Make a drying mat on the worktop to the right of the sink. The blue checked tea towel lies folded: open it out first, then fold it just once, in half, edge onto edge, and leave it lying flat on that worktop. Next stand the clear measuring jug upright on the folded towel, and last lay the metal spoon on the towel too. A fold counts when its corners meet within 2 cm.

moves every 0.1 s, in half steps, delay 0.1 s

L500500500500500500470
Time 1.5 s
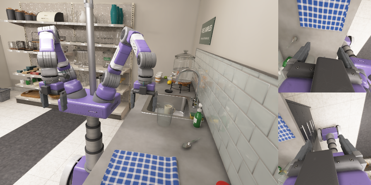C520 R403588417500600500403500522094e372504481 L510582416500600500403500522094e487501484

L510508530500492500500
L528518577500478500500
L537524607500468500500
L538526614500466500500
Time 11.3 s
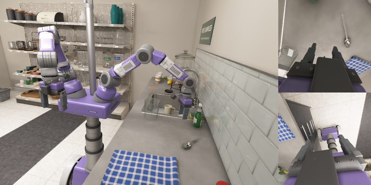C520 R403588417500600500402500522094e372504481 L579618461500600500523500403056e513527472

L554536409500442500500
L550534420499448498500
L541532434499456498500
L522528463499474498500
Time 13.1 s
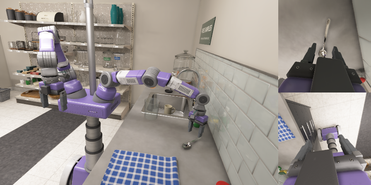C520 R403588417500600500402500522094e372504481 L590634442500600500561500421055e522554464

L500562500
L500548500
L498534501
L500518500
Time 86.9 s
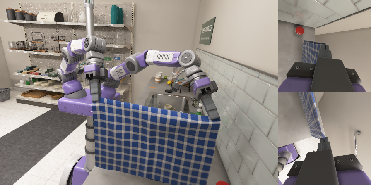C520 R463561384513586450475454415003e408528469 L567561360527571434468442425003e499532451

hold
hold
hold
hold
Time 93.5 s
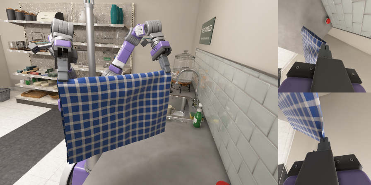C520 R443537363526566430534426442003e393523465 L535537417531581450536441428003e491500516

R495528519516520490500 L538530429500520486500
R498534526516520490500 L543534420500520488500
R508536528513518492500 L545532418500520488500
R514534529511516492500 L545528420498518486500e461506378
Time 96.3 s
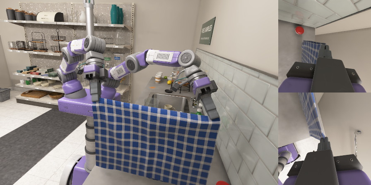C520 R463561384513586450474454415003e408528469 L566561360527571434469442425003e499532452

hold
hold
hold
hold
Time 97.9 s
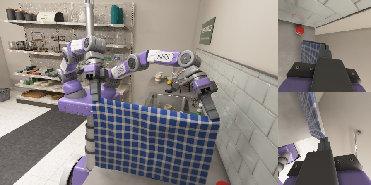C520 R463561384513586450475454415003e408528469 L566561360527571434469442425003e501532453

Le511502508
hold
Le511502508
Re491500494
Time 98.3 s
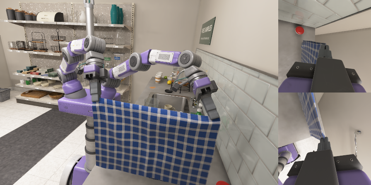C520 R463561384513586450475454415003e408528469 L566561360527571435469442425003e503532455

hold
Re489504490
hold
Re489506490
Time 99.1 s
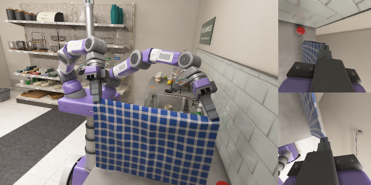C520 R463563387512586451475455414003e404528466 L567563363527571435469442425003e504529458

R522558601507502507500 L523558599
R526582614507502505500 L527582612502500502500
R527610624507502505500 L527612624503502505500
R528630628507500507500 L528630628503502505500
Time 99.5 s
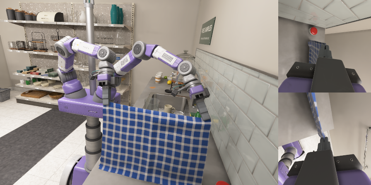C520 R468578409507589454476457413003e400518472 L572578385525572435469442424003e507518474

R530640628507500507500 L530642628
R527646622507502507500 L529648622504502503500
R525644611507502507500 L526644614504502503500
R522636603509502508500e571548513 L524636603504500503500
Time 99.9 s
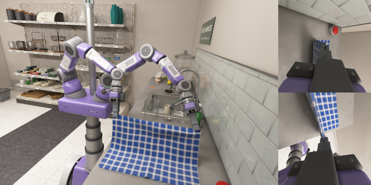C520 R475609437501591458477459411003e409518478 L579609413522574436470443423003e517522489

R519624594507502505500 L521626595502500502500
R519606584507502505500 L518600578502502502500
R517582574507502507500 L511552546
R512550553505500505500
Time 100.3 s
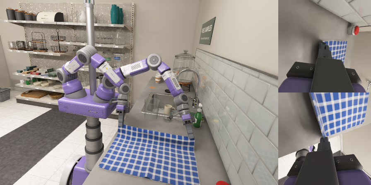C520 R479635457496593463478463410003e424529482 L583633432521575437471443423003e528538503

R504520523 L498500500
hold
hold
hold
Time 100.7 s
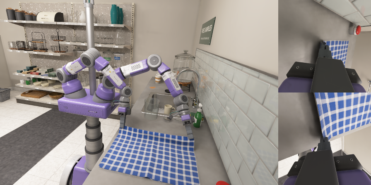C520 R480640462495593464479464409003e429533485 L583634432521575437471444423003e529539504

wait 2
R500500500 L502502502
R500504502504500501500 L505518517502500500500
R501508504508500501500 L509534534504500503500
R503510507510500500500 L508534536504500503500
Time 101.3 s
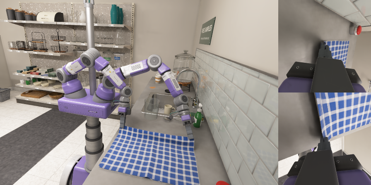C520 R480640462495594465479465409003e429534484 L583635433521576438471444422003e529540505

R503512509510502500500 L506528527506500503500
R501510506510502500500 L503518519506500503500
R501508504508500501500 L503510509504500503500
R499506504506500501500
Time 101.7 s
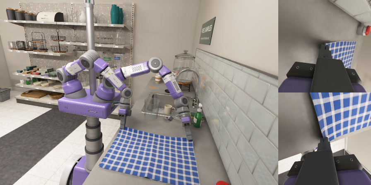C520 R481642463494596473478473406003e428537481 L585642440519578441472446420003e531543505

L500502502502500500500
R500500500 L500500502
hold
hold
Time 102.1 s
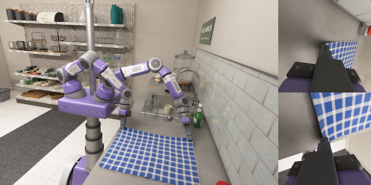C520 R481643464494597475478474406003e428537480 L585642440518579442473447420003e531543505

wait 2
R500500500500500500526 L500500500500500500540
L500500500500500500540
L500502500500500500540
L500502500500500500540
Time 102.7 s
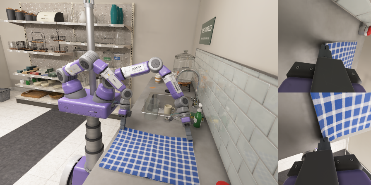C520 R481643464494597475478474406003e428537480 L585642440518579442473447420009e531543505

L500500500500500500528
hold
hold
hold
R500496500 L500496500
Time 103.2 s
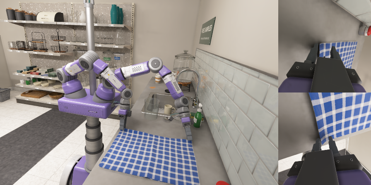C520 R481643464494597475478474406029e428537480 L585642440518579442473447420044e531543505

R497470504 L498470502
R491442505 L493440507
R480434497500504498500 L482424521506506499500
R468438485503510494500 L472424536512512498500
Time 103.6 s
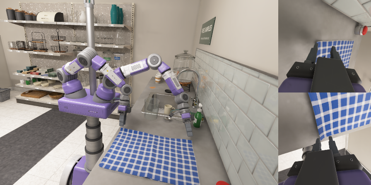C520 R479633464495597475477474406029e423530481 L583631443518580443471449419044e526533505

R454448468505516493500 L464424551521518495500
R444456457506520489500 L455422564527522494500
R437458451506522489500e422462471 L450420571532524493500
R435458451506522489500e419468475 L450422575532526493500
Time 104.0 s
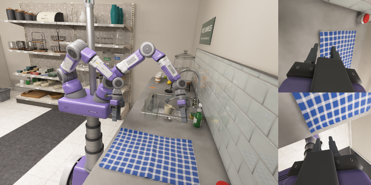C520 R469623457498598479464479409029e412522477 L575616454514588454458463417044e516519503

R437460453506522487500e420468483 L451430577533528493500
R436460455506522489500e421470489 L450442583533528495500
R432460459505524493500 L450454587527530496500
R429462462507524495500 L449468591521534497500
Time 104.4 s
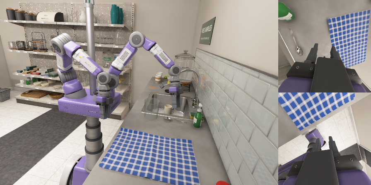C520 R452613445504599483445488417029e390513473 L563600474511596475438487423044e495502500

R426464466509524497500 L446486595518540499500
R424466468508524499500 L445500601516542501500
R422466469508524501500 L447510605514542502500
R421466473510526502500 L447514605512542502500
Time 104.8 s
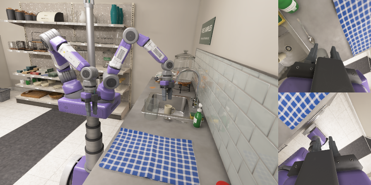C520 R438606439503599488432493427029e379510474 L552599493506598483419495441044e488498500

R421468473510526502500 L447516605512542500500e486492512
R421468473508524501500 L444516607514542500500
R419468473508524501500 L444518609516544501500
R421468473508526501500 L446516607514542500500
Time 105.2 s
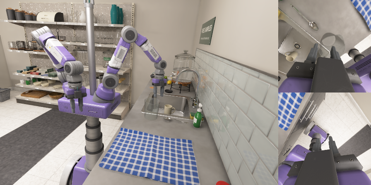C520 R420598433501600494420497441029e367507477 L540602516502600491405499469044e485496501

R431470477508522501500 L453516594512538502500
R442476481506518501500 L461518577510532502500
R467486489504510501500 L478520547508518501500
R489496494502504500500 L494520515504506501500
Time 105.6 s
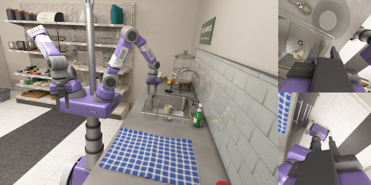C520 R405593428500600500411500454029e359506480 L530606535500600499400500495044e485497503

L502512502
L502504498
hold
hold
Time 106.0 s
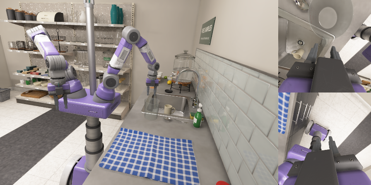C520 R405592428500600500411500455029e359506480 L530608536500600500400500496044e487497504

L500500500
hold
R502500500
hold
hold
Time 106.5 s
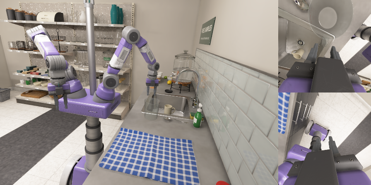C520 R405592428500600500411500455029e359506479 L530608536500600500400500496044e487497504

L500538500500500500520
L500574500
L500582500
L502568500
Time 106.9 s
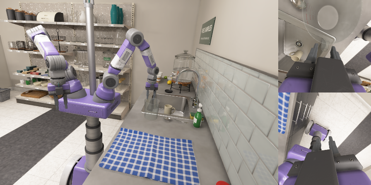C520 R405592428500600500411500455029e359506479 L530619536500600500400500496047e494500505

R500500500 L498538500
L498510500
hold
hold
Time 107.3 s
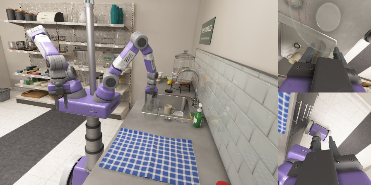C520 R405592428500600500411500455029e359506479 L530626536500600500400500496064e501505507

hold
L500500500
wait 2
L500500500500500500460
L500502500500500500460
L500502500500500500460
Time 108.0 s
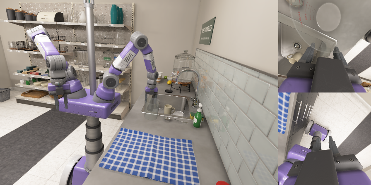C520 R405592428500600500411500455029e359506479 L530626536500600500400500496064e501505507

hold
hold
hold
hold
L500500500500500500460
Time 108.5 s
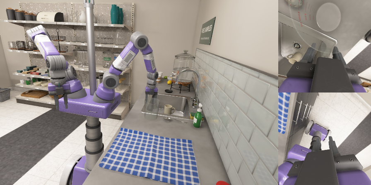C520 R405592428500600500411500455029e359506479 L530626536500600500400500496052e501505507

L500500500500500500462
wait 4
L500498500
hold
hold
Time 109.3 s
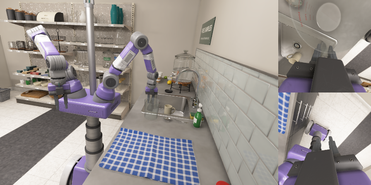C520 R405592428500600500411500455029e359506479 L530626536500600500400500496026e501505507

L500492498
L499480494
L495464479
L490450460
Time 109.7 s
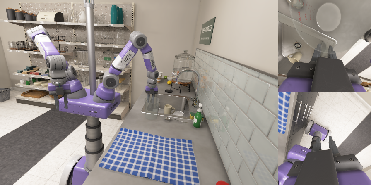C520 R406592428500600500411500455029e359506479 L530623535500600501400500496026e499504506

L482456432
L475476403
L474492386
L472498382
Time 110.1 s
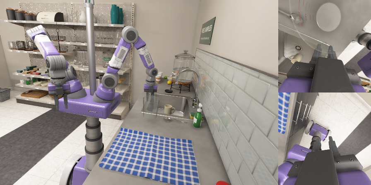C520 R405592428500600500411500455029e359506479 L526616518500600501400500496026e486497502

L470498382
L471498380
L471498380
L473498380
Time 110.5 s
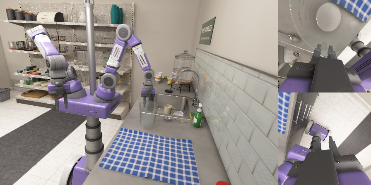C520 R405592428500600500411500455029e359506479 L519616491500600501400500496026e479494500

L473498380
L471500380
L471500380
L471500380
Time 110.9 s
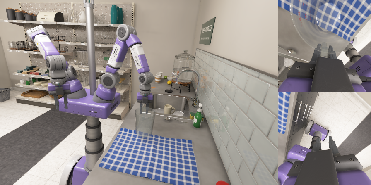C520 R405592428500600500411500455029e359506479 L513615465500600501400500497026e481496497

L475512393
L481534416
L486546445
L494542475e546534479
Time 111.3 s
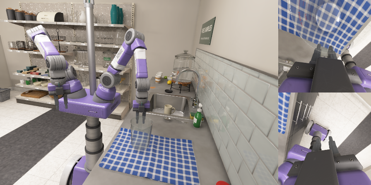C520 R405592428500600500411500455029e359506479 L508620444500600501400500496026e494502490

L497528493
L498512500
hold
hold
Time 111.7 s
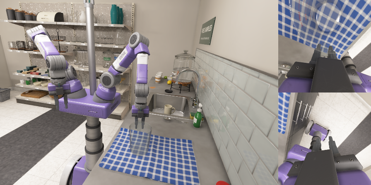C520 R405592428500600500411500455029e359506479 L507625442500600500400500496026e500507487

hold
hold
L502500502
hold
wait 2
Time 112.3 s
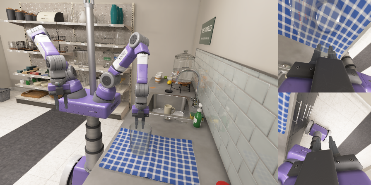C520 R405592428500600500411500455029e359506479 L508626442500600501400500496026e500507487

L500500500500500500530
hold
hold
hold
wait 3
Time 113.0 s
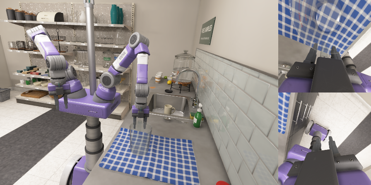C520 R405592428500600500411500455029e359506479 L508625442500600500400500496055e501507487

hold
hold
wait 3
L500478500
L500440500
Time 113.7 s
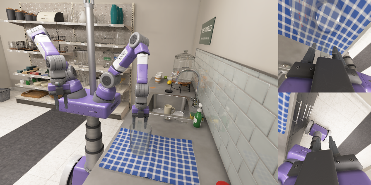C520 R405592428500600500411500455029e359506479 L508625442500600501400500496056e501507487

L502416502
L503412505
L520430515500492500500
L547458536500476500500
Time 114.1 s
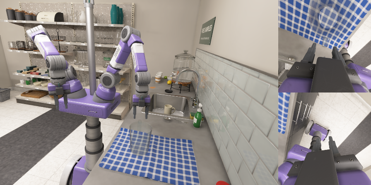C520 R405592428500600500411500455029e359506479 L509607443500600500400500495056e488499493

L570482556500464500500
L584498568500458500500
L589508575500454500500
L589512575500454500500
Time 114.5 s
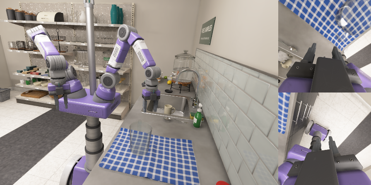C520 R405592428500600500411500455029e359506479 L524604456500600500405500467056e483496495

L589516575500454500500
L587522575500454500500
L588528573502456500500
L586532572502458498500
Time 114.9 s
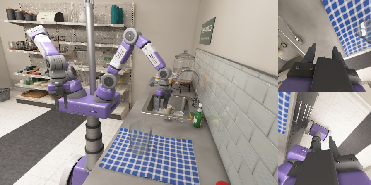C520 R405592428500600500411500455029e359506479 L544608472500600500423500436056e491500497

L584538572500458498500e562538520
L584540570500458498500
L584542570500456500500
L582542570500456500500
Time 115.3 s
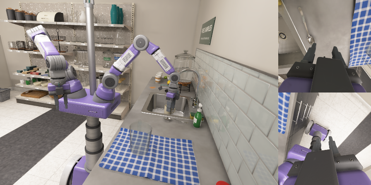C520 R405592428500600500411500455029e359506479 L563616488500600500447500415056e505508500

R500500500 L579542565500460498500
L568538557500466498500
L546532540500476498500
L521526518
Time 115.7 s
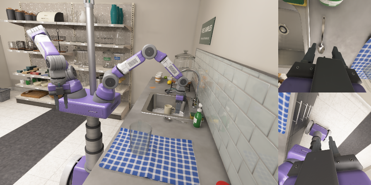C520 R405592428500600500411500455029e359506480 L580626503500600500476500403056e520523506

L504516503
L498506498
L500500498500500500500
L500500500
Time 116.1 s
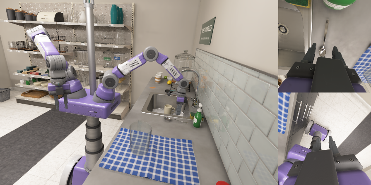C520 R405592428500600500411500455029e359506480 L580628503500600500476500403056e521524506

hold
L498516500500500500478
L498548500500498500500
L498568502500496500500
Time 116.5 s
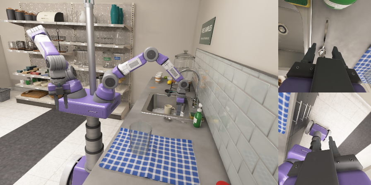C520 R405592428500600500411500455029e359506479 L580631503500600500477500403056e521525506

L498568502500496500500
L498556500
L498540500
L500524500
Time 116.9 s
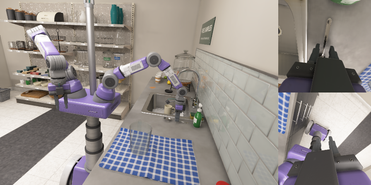C520 R405592428500600500411500455029e359506479 L580645503500600500479500402034e526533506

L500510500
hold
hold
hold
hold
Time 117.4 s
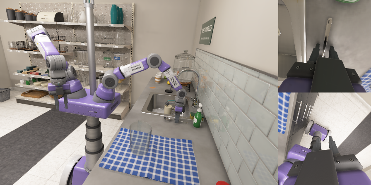C520 R405592428500600500411500455029e359506479 L580647503500600500479500402034e527535506

L500500500500500500466
hold
L500502500
hold
hold
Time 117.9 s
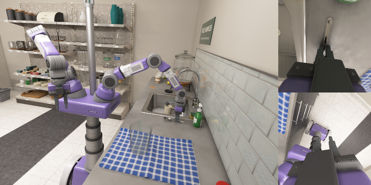C520 R405592428500600500411500455029e359506479 L580647503500600500479500402008e527535506

hold
hold
L500500500
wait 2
L500498500
L500486498
L498470489
L491452470500502500500
